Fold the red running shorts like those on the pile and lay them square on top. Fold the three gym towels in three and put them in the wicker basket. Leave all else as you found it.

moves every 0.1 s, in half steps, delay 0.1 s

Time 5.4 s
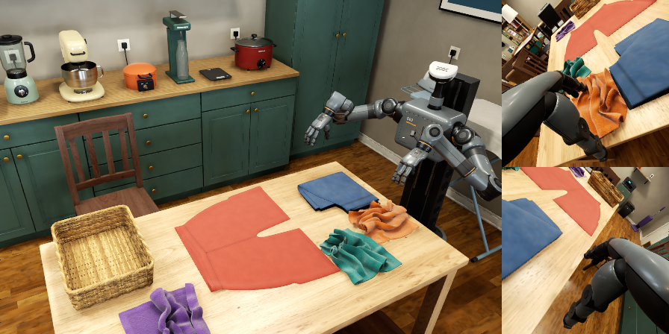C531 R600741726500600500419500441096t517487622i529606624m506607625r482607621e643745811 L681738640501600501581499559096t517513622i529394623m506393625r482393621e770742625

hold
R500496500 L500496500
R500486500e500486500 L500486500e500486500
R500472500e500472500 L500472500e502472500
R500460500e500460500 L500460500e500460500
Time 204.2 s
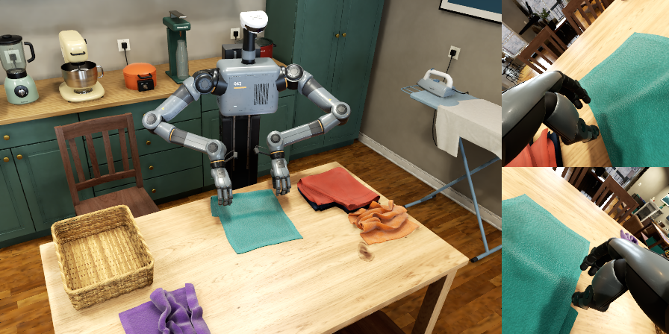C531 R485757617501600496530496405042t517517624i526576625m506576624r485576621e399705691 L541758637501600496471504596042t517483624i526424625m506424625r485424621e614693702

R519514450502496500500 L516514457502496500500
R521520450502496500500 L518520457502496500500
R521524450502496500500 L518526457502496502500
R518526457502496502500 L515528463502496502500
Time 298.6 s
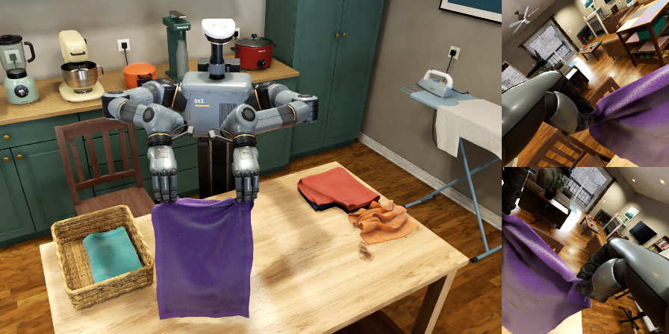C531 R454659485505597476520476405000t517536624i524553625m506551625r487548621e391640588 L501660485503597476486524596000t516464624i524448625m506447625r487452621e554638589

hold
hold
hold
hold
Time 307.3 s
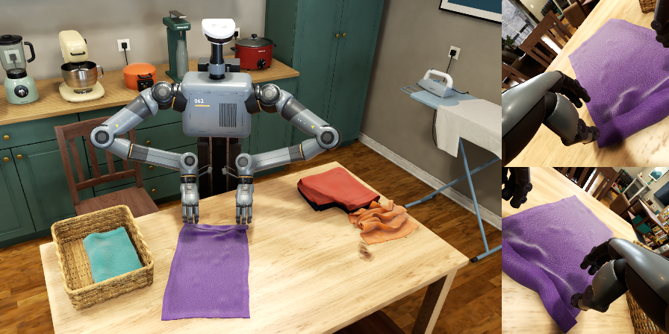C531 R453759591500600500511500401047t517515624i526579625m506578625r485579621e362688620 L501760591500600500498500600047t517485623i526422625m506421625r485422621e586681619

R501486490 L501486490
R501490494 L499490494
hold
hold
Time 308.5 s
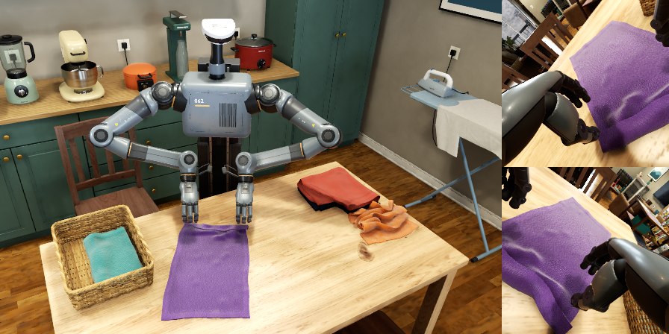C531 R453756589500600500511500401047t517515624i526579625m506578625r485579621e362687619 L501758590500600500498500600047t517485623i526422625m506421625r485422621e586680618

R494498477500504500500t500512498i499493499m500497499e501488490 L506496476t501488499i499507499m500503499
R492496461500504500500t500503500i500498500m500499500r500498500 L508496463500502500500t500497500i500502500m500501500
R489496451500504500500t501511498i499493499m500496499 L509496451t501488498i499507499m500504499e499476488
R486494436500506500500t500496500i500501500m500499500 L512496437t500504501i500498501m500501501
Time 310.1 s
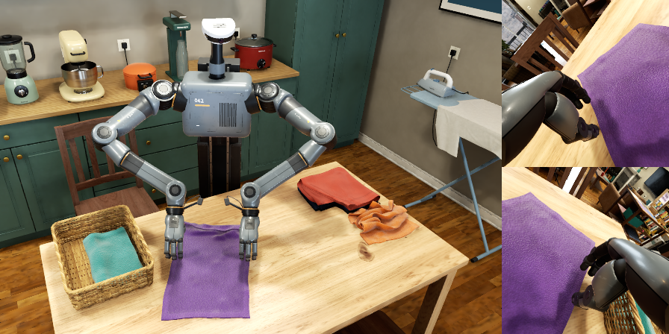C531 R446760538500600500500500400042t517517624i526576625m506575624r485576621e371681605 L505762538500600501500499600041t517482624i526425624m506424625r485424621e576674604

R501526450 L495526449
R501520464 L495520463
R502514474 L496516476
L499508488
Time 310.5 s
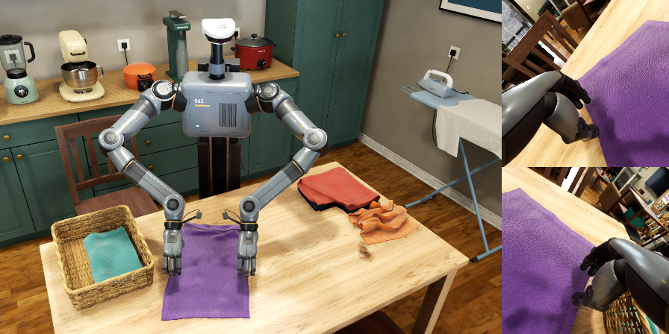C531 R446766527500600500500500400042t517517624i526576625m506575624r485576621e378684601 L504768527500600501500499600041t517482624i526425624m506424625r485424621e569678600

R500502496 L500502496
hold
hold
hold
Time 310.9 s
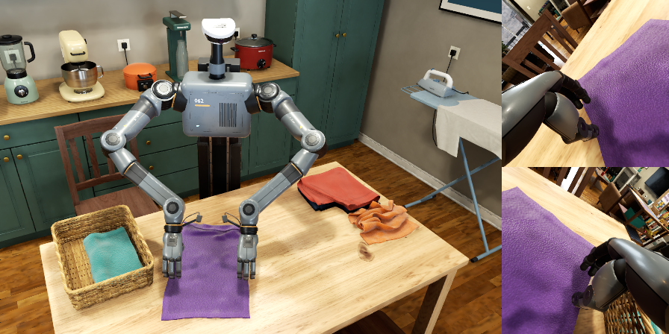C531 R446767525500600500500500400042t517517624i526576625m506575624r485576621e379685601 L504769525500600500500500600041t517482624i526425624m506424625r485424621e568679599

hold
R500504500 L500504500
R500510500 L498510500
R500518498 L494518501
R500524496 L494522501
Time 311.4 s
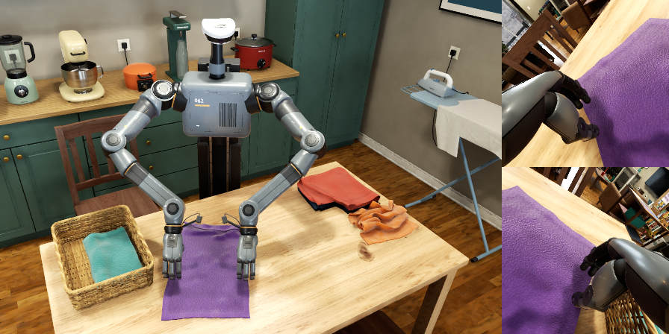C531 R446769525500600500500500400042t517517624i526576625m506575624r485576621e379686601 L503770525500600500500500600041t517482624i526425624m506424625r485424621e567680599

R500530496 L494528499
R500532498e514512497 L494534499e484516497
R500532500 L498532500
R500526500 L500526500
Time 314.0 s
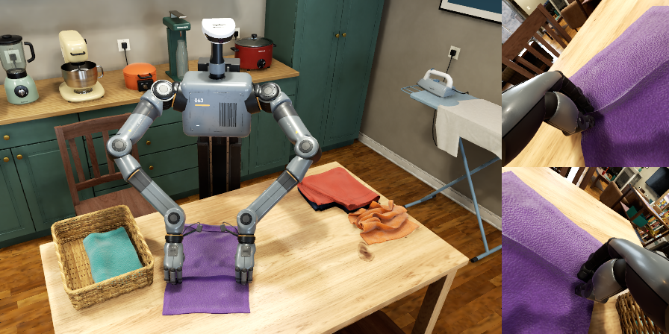C531 R447778524500600500500500400007t516532625i524557625m506555625r487555621e384691601 L502780525499600499500501600004t516466624i524446626m506445625r487448622e563686599

Rt500509499i499493499m500494500r500495500 Lt500496499m500506500
Rt501504498i499492498m500494499r500495500 Lt501494498i500504498m500502499
Rt501512496m500497498 Lt502481494i499511496m500505497
Rt503526491i499486495m500493496 Lt504469487i499518492m500508495
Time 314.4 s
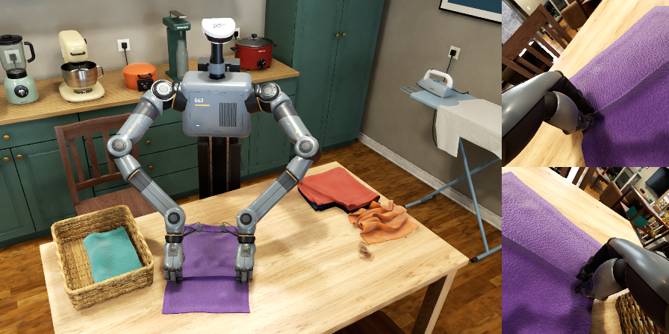C531 R447778524500600499500499400002t516533625i524552625m506552626r487549621e384691601 L502780525500600499500501600003t516466625i524448625m506447625r487452621e563686599

Rt505538484i498480491m500490494 Lt505461481i498523489m500511494
Rt506540482i498479490 Lt506462482
Rm500489494 Lt506463482m500510495
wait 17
R498502500 L502502500
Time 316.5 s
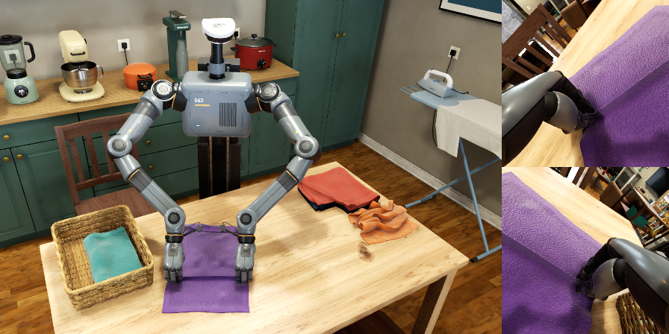C531 R447778524500600500500500400000t516535625i524552625m506552625r487548621e384691601 L502780525499600500500500600000t515463624i524448625m506448624r487452621e563686599

R498494500 L502494498
R498482500 L502484498
R500470500 L502472498
R502460502 L504460498
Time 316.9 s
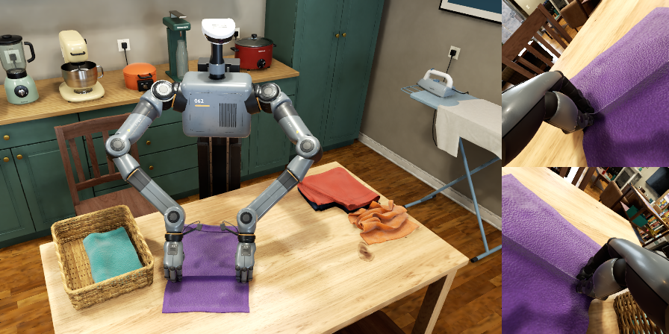C531 R447776524500600500500500400000t516536625i524552625m506552625r487548621e382690601 L502778525500600500499500600000t515463624i524448625m506448624r487452621e564685599

R502454502 L504452498
R502452502e485470493 L502452500e514466495
R504452500498500500500e487470493 L504454498498500500500e514466497
R504452500 L506454501496500500500
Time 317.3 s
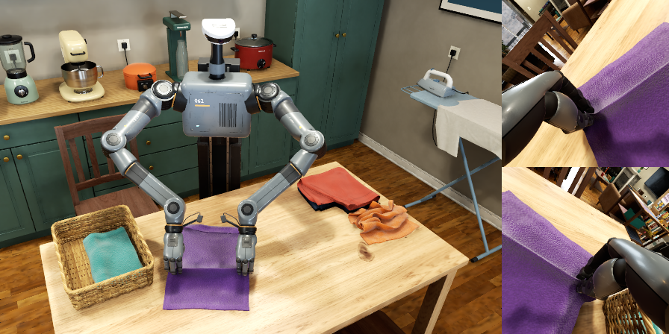C531 R447766525500600499500499400000t516536625i524552625m506552625r487548621e379685600 L503768524500600500500500600000t515463624i524448625m506448624r487452621e567679598

R506452501498500500500 L506452501
R506458501496500502500 L508458503498500500500
R506466501 L506466501
R504476500 L504474500498500500500
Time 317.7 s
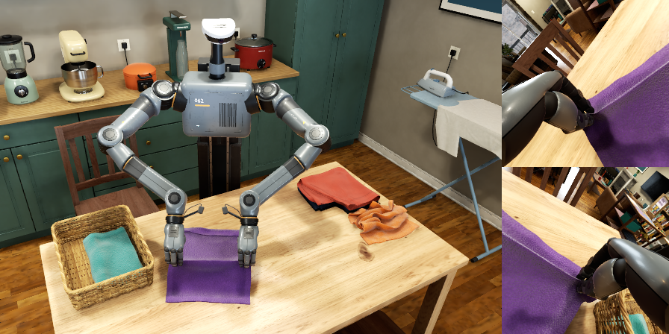C531 R448757525500600497500497400000t516536625i524552625m506552625r487548621e377681600 L504758525500600497499503600000t515463624i524448625m506448624r487452621e571674599

R502482498 L504482500
L502492500
hold
L500500500
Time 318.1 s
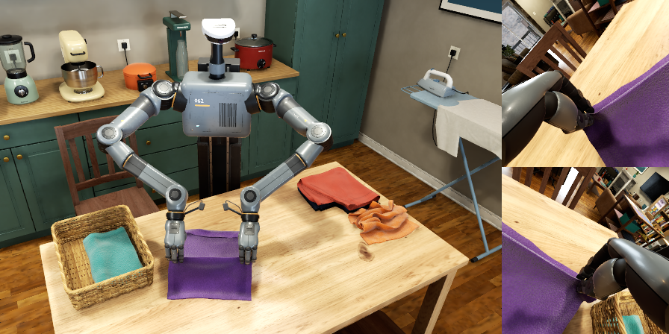C531 R449754524500600497500497400000t516536625i524552625m506552625r487548621e377679600 L505755524500600497499503600000t515463624i524448625m506448624r487452621e572672600

R500500500
hold
hold
R500498500
hold
R500498500
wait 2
R502488502498500500500 L502488502
R502476502 L504476502
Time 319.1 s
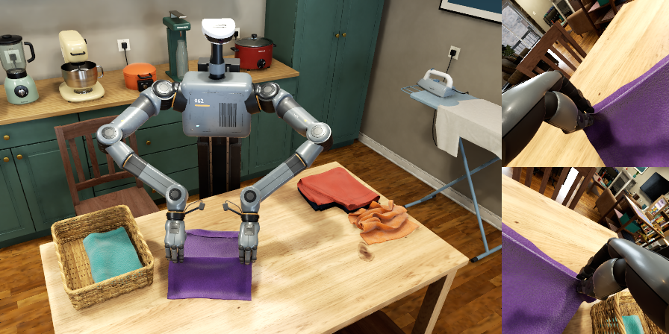C531 R449753524500600497500497400000t516536625i524552625m506552625r487548621e377679600 L505755524500600497499503600000t515463624i524448625m506448624r487452621e572672600

R504462502498500500500 L504462500498500500500
R504452500498500500500e492474495 L504452500496502500500e512470503
R506440499496500500500e492466495 L506438499e514460501
R506430497 L506430497496500500500e514460505
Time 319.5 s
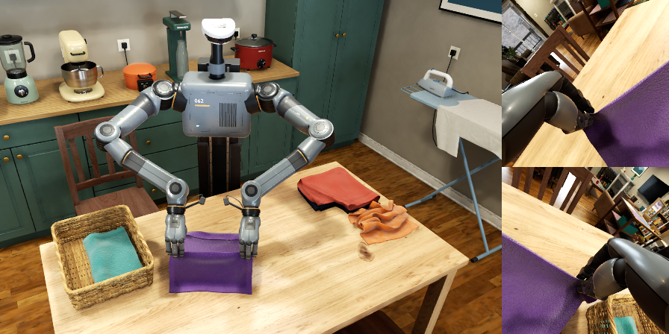C531 R450746525500600495500495400000t516536625i524552625m506552625r487547621e375676599 L505748524500600495500505600000t515463624i524448625m506448624r487452621e575667601

R507424495498500500500 L507426495
R507424491496500500500 L507426493496500500500
R507428491496500500500 L507426491496500500500
R507428489496500500500 L507428491496500500500
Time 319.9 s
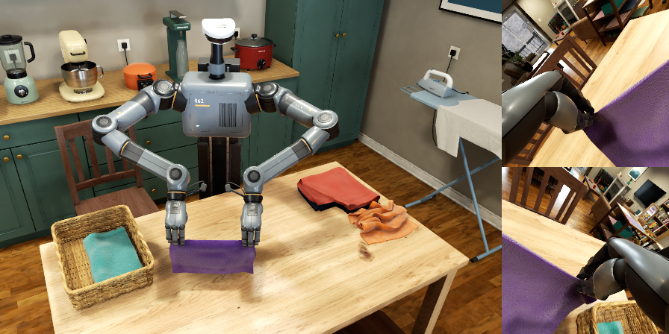C531 R451731523500600492500492400000t516536625i524552625m506552625r487547621e374669599 L507733523500600492500508600000t515463624i524448625m506448624r487452621e578659602

R507428489496500500500 L509428489496500500500e509460509
R507426487 L507428489
R507424485496500500500e505464492 L505424484498500500500
R506424480e509462489 L506424482496500500500
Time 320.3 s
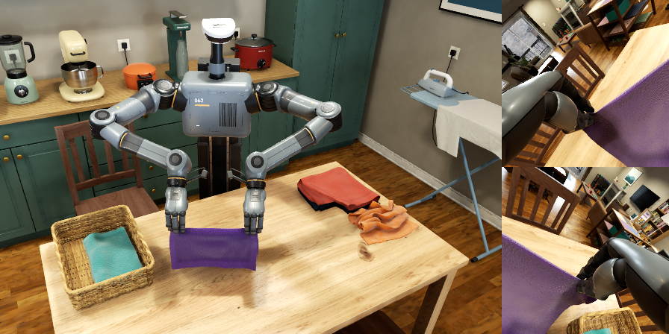C531 R453715521500599490500490401000t516536625i524552625m506552625r487547621e374662597 L508717520500599490500510599000t515463624i524448625m506448624r487452621e580651604

R504420476498500500500 L506420476
R503420472498500500500 L505420472498500500500
R503422466496500502500 L503422466496500500500
R503428464496500502500 L503430464
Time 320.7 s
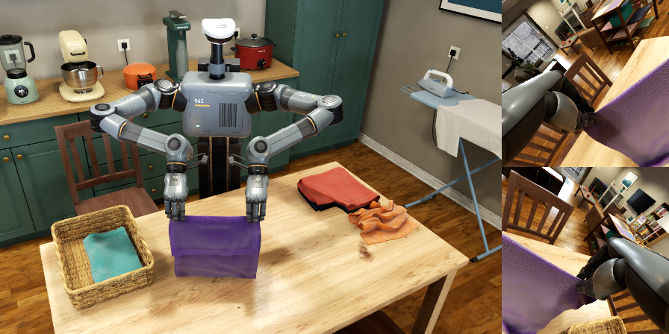C531 R454698516500599488500488401000t516536625i524552625m506552625r487547621e376655596 L509700515500599488500512599000t515463624i524448625m506448624r487452621e579645605

R504438460496500500500 L504440460496500500500e483476488
R504450458496500500500 L504450458
R502464454 L504464454
R501472448496500500500e532486483 L503474448498500500500
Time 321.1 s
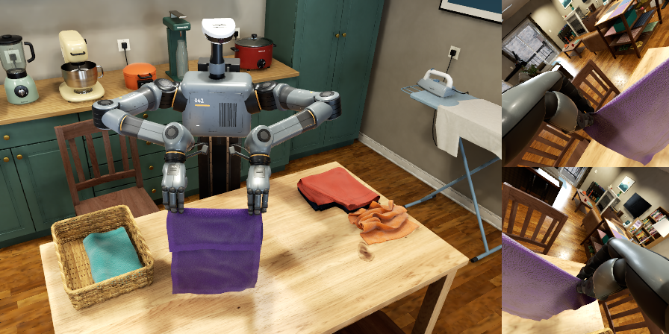C531 R454685507500599485500485401000t516536625i524552625m506552625r487547621e380650593 L510687507500599485500515599000t515463624i524448625m506448624r487452621e576640602

R500480438e534488483 L502480438496500500500
R500484432 L500484432
R500490436498500500500 L500490436
R497494443 L499494444498500500500
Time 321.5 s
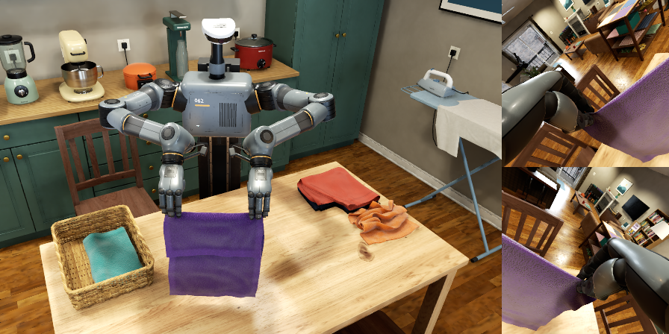C531 R455680494500599484500484401000t516536625i524552625m506552625r487547621e388648588 L510682494500599484500516599000t515463624i524448625m506448624r487452621e569640597

R498496458 L500494456
R499498470 L501496470
R499498486 L499498486
R498498496 L500498496498500500500
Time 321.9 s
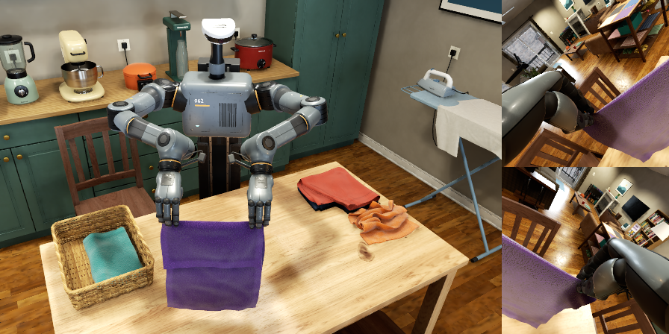C531 R455680484500599484500484401000t516536625i524552625m506552625r487547621e396648586 L510682484500599484500516599000t515463624i524448625m506448624r487452621e562642592

R500498502498500500500
R500500502
hold
hold
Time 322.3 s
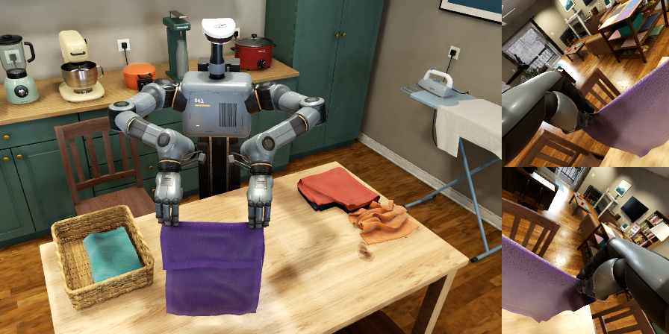C531 R455679483500599483500483401000t516536625i524552625m506552625r487547621e396649585 L510681483500599483500517599000t515463624i524448625m506448624r487452621e561642592

hold
hold
hold
hold
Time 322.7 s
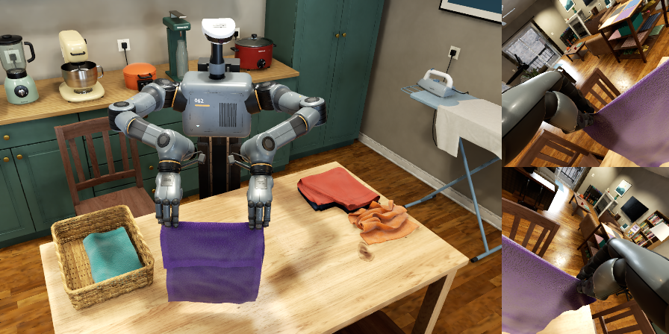C531 R455680483500599483500483401000t516536625i524552625m506552625r487547621e396649585 L510682483500599483500517599000t515463624i524448625m506448624r487452621e561642592

hold
hold
hold
hold
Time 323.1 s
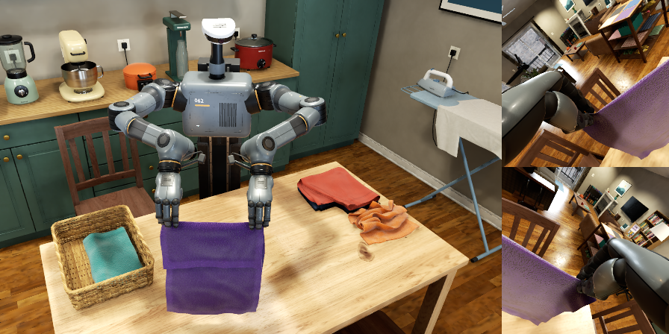C531 R455680483500599483500483401000t516536625i524552625m506552625r487547621e396649585 L510681483500599483500517599000t515463624i524448625m506448624r487452621e561642592

hold
hold
hold
hold
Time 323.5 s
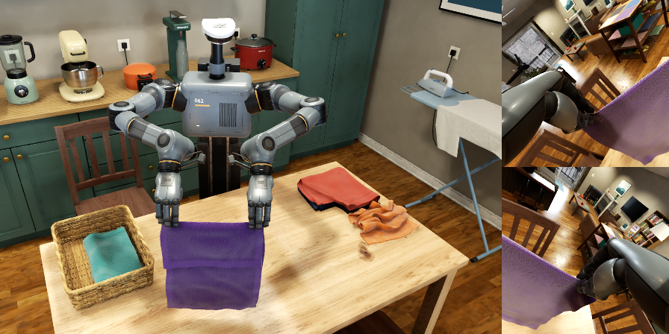C531 R455680483500599483500483401000t516536625i524552625m506552625r487547621e396649585 L510681483500599483500517599000t515463624i524448625m506448624r487452621e561642592

hold
hold
hold
hold
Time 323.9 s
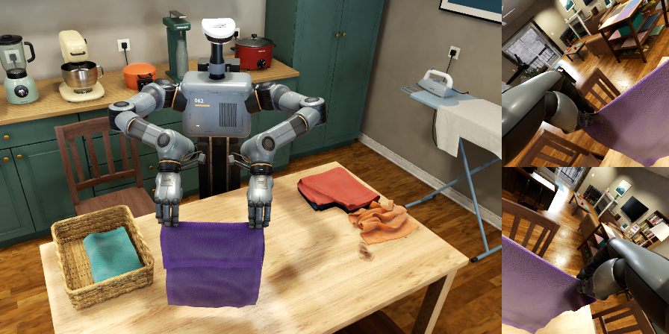C531 R455680483500599483500483401000t516536625i524552625m506552625r487547621e396649585 L510681483500599483500517599000t515463624i524448625m506448624r487452621e561642592

hold
hold
hold
hold
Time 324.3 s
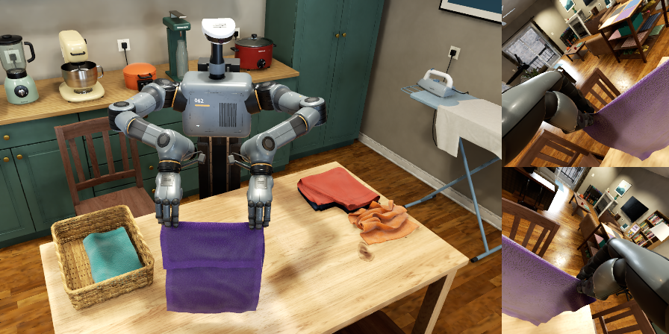C531 R455680483500599483500483401000t516536625i524552625m506552625r487547621e396649585 L510681483500599483500517599000t515463624i524448625m506448624r487452621e561642592

hold
hold
hold
hold
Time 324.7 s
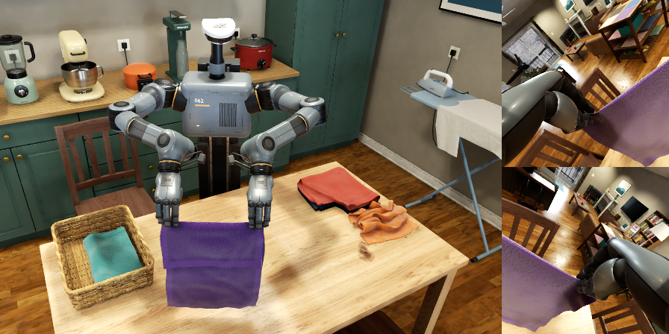C531 R455680483500599483500483401000t516536625i524552625m506552625r487547621e396649585 L510681483500599483500517599000t515463624i524448625m506448624r487452621e561642592

hold
hold
hold
hold
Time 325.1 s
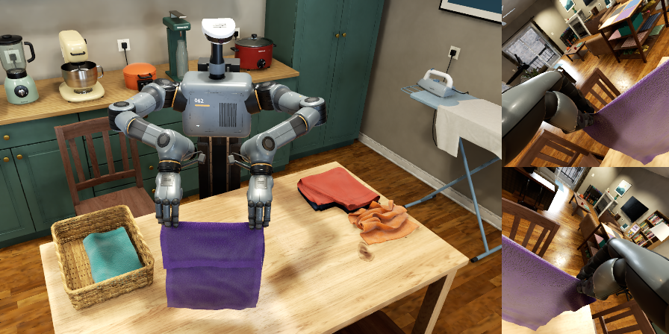C531 R455680483500599483500483401000t516536625i524552625m506552625r487547621e396649585 L510681483500599483500517599000t515463624i524448625m506448624r487452621e561642592

hold
hold
hold
hold
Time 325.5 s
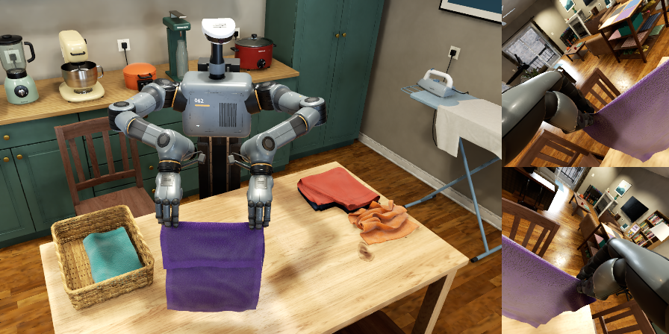C531 R455680483500599483500483401000t516536625i524552625m506552625r487547621e396649585 L510681483500599483500517599000t515463624i524448625m506448624r487452621e561642592

hold
hold
hold
hold
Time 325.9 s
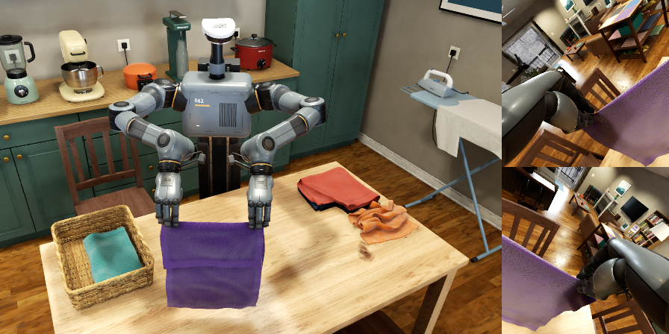C531 R455680483500599483500483401000t516536625i524552625m506552625r487547621e396649585 L510681483500599483500517599000t515463624i524448625m506448624r487452621e561642592

R500508504 L500508504
R499518508 L499518510e508500505
R499528516 L501528516
R500532522 L500532520
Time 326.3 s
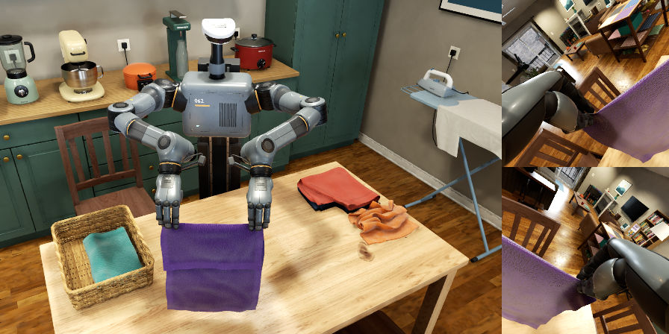C531 R455682484500599483500483401000t516536625i524552625m506552625r487547621e395650586 L510684485500599483500517599000t515463624i524448625m506448624r487452621e562642592

R499534532e473510510 L499536532
R500536540502500500500e467508513 L500534542502500500500
R499530550e464508515 L501530552
R499528558504500500500e464508517 L501528556504500500500
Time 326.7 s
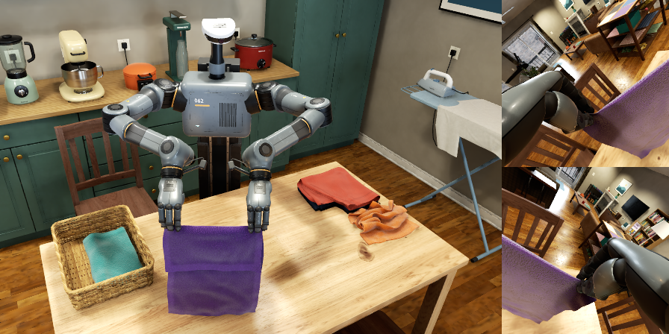C531 R455690492500599483500483401000t516536625i524552625m506552625r487547621e389652588 L510691492500599483500517599000t515463624i524448625m506448624r487452621e567644595

R501526558504500500500 L501528558
R501530556506500501500 L501528558504500500500
R499532552 L499532554506500501500
R499536550504500500500 L500536548
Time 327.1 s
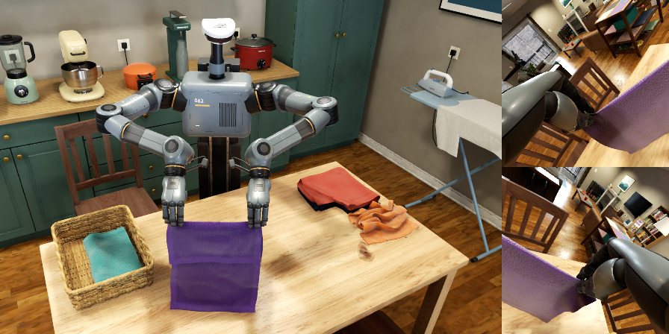C531 R455696504500599486500486401000t516536625i524552625m506552625r487547621e382654591 L510698504500599486500514599000t515463624i524448625m506448624r487452621e574645600

R500538548506500501500 L500540546504500498500
R500540546 L500540546506500499500e517502516
R500544544504500500500e483512512 L500542546
R500546544506500501500e487510509 L500544544504500500500
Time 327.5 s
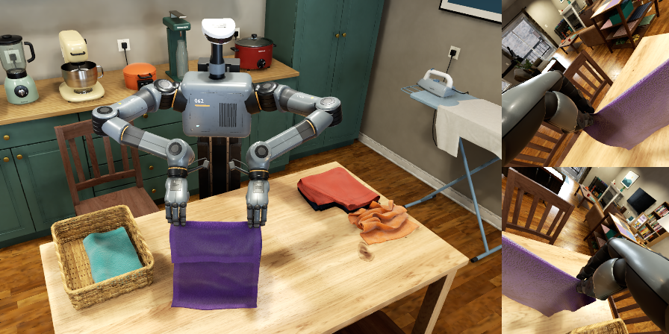C531 R455704515500599489500489401000t516536625i524552625m506552625r487547621e378658594 L510706514500599489499511599000t515463624i524448625m506448624r487452621e578647603

R500544544e487514511 L500546544504500500500
R500546544504498500500e485518513 L500546544506502501500
R500544544504498500500e487514511 L500544542
R500546544506500501500 L500548544504500500500
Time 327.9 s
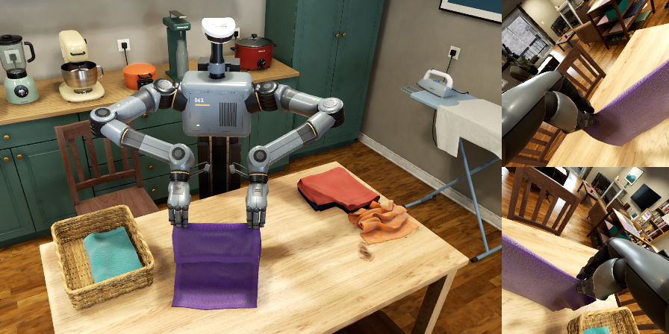C531 R454714524500600492500492400000t516536625i524552625m506552625r487547621e374661597 L510716524500600492500508600000t515463624i524448625m506448624r487452621e581649606

R500544542 L500542542504500500500
R500546544504500500500 L500544542506500501500
R500546544506500501500 L500546544506500501500
R500546542506500501500 L500546544504500498500
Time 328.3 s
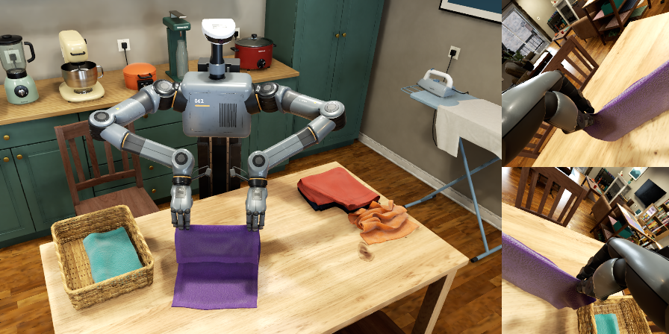C531 R454724534500600495500495400000t516536625i524552625m506552625r487547621e372665599 L510726533500600495500505600000t515463624i524448625m506448624r487452621e584653609

R500546542506500501500 L500546542504500500500
R500546542 L500546540506500501500
R501540536504498498500e493514509 L501540534e501512506
R499534530e495510508 L499532530504500500500e502508502
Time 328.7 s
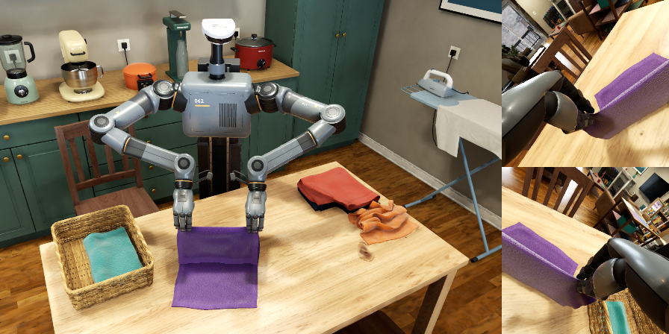C531 R455734543500600498500498400000t516536625i524552625m506552625r487547621e371670601 L510735542500600499500501600000t515463624i524448625m506448624r487452621e585658611

R498526522502500500500 L500524522
R499518516 L501518516
R501508508502500500500
L500504502
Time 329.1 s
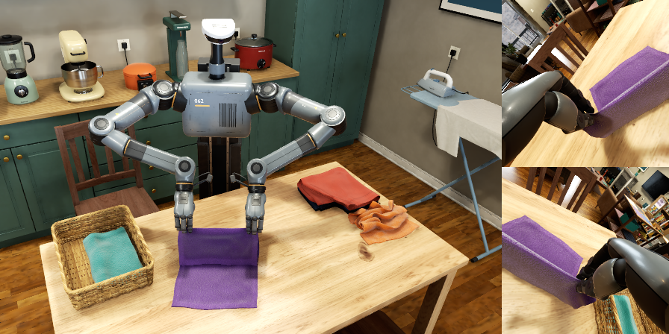C531 R454738547500600500500500400000t516536625i524552625m506552625r487547621e370672603 L510740547500600500500500600000t515463624i524448625m506448624r487452621e586659612

hold
L500500500
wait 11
R498500500
R498504496 L500502496
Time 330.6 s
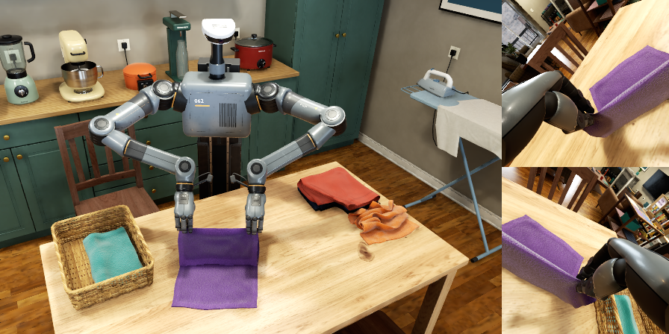C531 R455738547500600500500500400000t516536625i524552625m506552625r487547621e370672603 L510740547500600500500500600000t515463624i524448625m506448624r487452621e586660612

R499506490 L501506488
R500508482 L500510480
R500510474 L500510476
R499512466 L501512468
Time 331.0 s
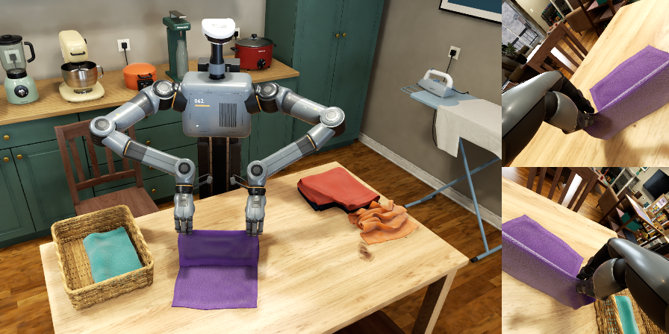C531 R454740545500600500500500400000t516536625i524552625m506552625r487547621e371673602 L510742545500600500500500600000t515463624i524448625m506448624r487452621e585661610

R500512462 L500512462
R500510458 L500510458
R500506456e515498487 L502506458
R500504458e517496486 L500506458
